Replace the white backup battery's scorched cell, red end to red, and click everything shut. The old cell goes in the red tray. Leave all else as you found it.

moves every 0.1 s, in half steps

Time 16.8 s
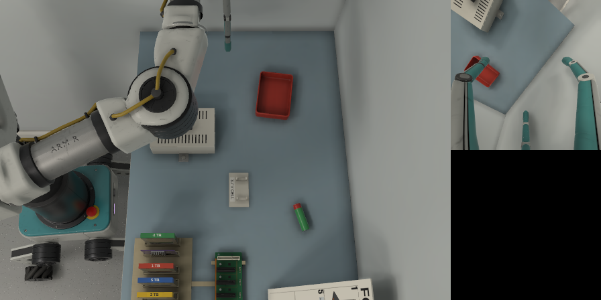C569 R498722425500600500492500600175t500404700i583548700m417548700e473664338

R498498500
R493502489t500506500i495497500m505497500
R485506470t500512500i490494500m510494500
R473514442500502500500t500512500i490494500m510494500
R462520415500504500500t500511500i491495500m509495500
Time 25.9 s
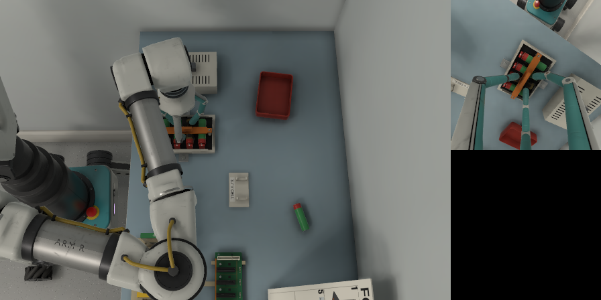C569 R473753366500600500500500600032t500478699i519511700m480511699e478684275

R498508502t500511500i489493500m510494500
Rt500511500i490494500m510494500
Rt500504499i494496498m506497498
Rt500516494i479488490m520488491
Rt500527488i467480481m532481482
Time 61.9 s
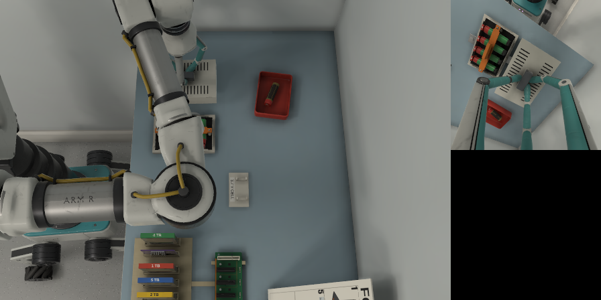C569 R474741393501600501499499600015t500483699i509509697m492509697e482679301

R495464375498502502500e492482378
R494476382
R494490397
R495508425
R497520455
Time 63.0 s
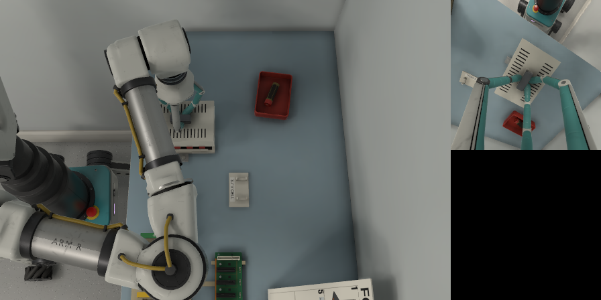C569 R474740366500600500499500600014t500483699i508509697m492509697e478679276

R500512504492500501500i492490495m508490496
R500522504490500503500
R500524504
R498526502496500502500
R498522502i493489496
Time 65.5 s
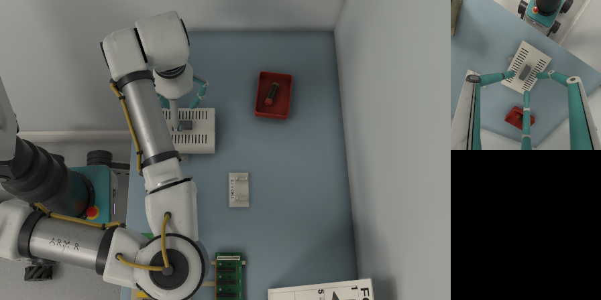C569 R474732366500600500500500600058t500462699i529519699m471518699e478675276

R498436502t500482500i518508501m482509501e493424491
R498458502t500483500i517508500m483509500e493444491
Rt500483500i516509500m484509500
R498492502t500483500i516509500m484509500
Rt500483500i515509500m485509500
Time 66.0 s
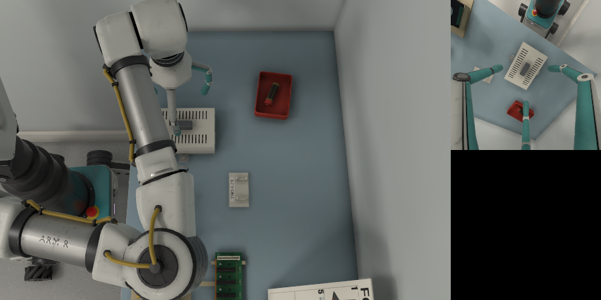C569 R474723366500600500500500600118t500433699i556532700m444533699e478664276

Rt500483500i515509500m485508500
Rt500483500i515509500m485508500
Rt500483500i515509500m485508500
Rt500488500i513507500m487507500
hold
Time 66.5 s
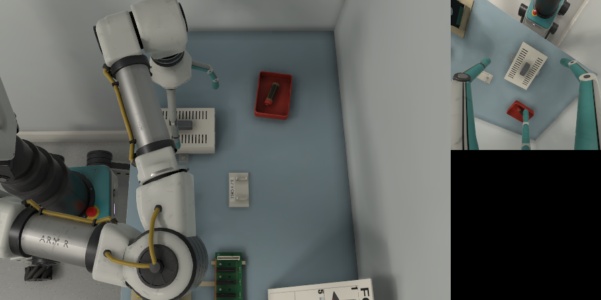C569 R474723366500600500500500600175t500405699i581547700m419546700e478664276

Rm497502500
hold
hold
hold
hold
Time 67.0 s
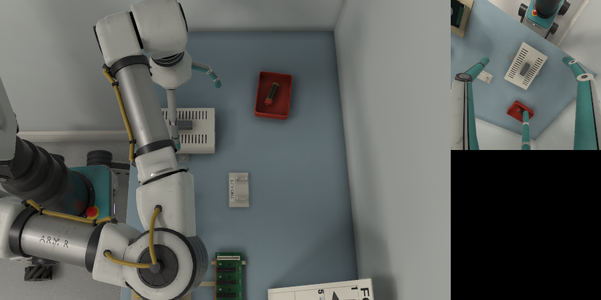C569 R474723366500600500499500600175t500403699i584548700m416548700e478664276

hold
hold
hold
hold
hold
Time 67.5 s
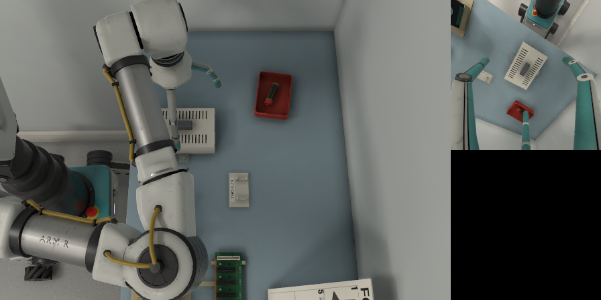C569 R474723366500600500499500600175t500403699i584548700m416548700e478664276

done
